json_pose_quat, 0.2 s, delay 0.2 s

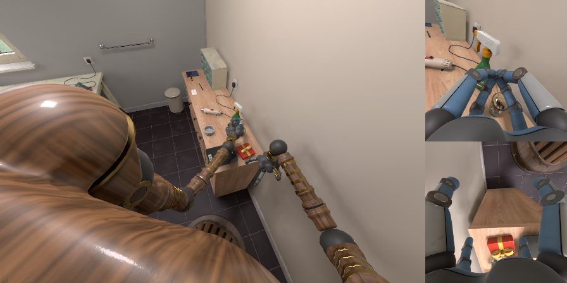R 586 -43 87, 0 0 -100, 0 100 0, 195, tips 0 -110 179, 109 0 179, 0 109 179, -109 0 179. L 836 258 163, 97 18 -14, 21 -46 86, 4, tips 0 12 178, 11 0 178, 0 -12 178, -11 0 178. Camera 98 38 967, 48 30 -82, 52 -85 0
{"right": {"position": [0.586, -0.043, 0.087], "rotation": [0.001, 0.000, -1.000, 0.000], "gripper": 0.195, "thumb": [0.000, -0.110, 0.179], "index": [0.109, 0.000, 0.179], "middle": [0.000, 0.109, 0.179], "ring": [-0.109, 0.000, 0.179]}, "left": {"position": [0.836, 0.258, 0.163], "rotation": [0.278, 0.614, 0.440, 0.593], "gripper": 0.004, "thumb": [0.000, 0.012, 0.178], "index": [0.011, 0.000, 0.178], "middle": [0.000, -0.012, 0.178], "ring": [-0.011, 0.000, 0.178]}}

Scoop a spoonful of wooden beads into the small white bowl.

{"left": {"position": [0.836, 0.259, 0.142], "rotation": [0.279, 0.614, 0.443, 0.591], "gripper": 0.000, "thumb": [0.000, 0.001, 0.171], "index": [-0.006, 0.002, 0.168], "middle": [0.000, 0.003, 0.168], "ring": [0.006, -0.001, 0.168]}}
